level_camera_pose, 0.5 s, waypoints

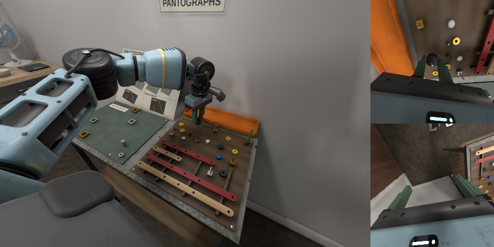R 301 186 5, 0 100 0, -83 0 56, 110. L 54 355 465, 0 100 -1, -73 0 -68, 29. Base. Head 34 39. Camera 414, 0 63 78, 100 0 0
R575547251500600500417500556110 L513589366500600499427500432029 B500500500 E500500

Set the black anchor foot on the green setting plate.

L467584368500600499452500412000
